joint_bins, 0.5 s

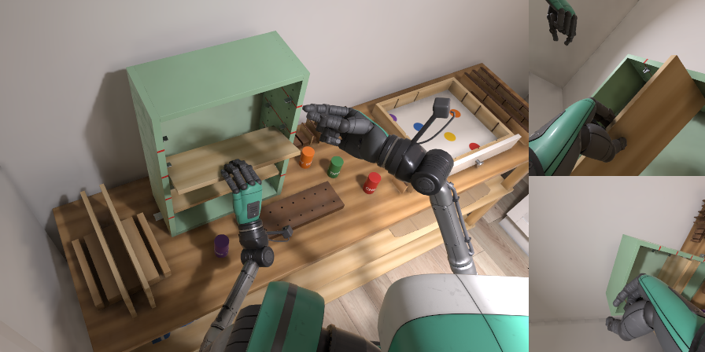R joints 51 -8 -41 102 48 -56 115, 399 262 597, -26 94 21, 83 32 -45, 9, tips 16 29 125, 15 64 125, 6 43 74, -10 40 66, -22 39 59. L joints -14 20 -3 101 60 58 -71, 457 409 286, 67 74 0, -18 16 -97, 7, tips 16 -35 124, 21 -58 126, 4 -56 125, -13 -55 121, -28 -54 109. Torso joints 379. Base. Camera -131 236 1126, 57 10 -81, 30 -95 10

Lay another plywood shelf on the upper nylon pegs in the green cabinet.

128 128 128 128 128 128 128 25 128 128 128 128 128 128 128 128 128 128 128 128 128 128 128 159 137 127 83 128 129 151 0 128 128 128 128 128 128 128 128 128 128 128 128 128 128 128 128 128 128 128
